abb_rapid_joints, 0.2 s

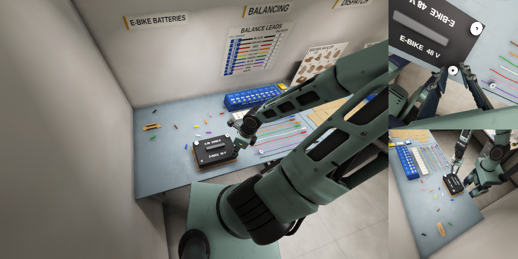R joints 52 34 47 143 -65 27 -12, 314 -47 103, 0 0 -100, 90 -44 0, 33. Torso joints 449. Base. Camera -10 142 753, 56 6 -83, 10 -99 0
MoveAbsJ [52.4,33.7,46.7,143.3,-65.3,26.7,-12.3], vmax, fine, tool0;
g_MoveTo 33.3;
Set_torso [448.8];
Set_base [0.0,0.0,0.0];

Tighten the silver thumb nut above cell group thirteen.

MoveAbsJ [57.0,36.7,51.7,143.5,-69.7,30.2,-37.9], vmax, fine, tool0;
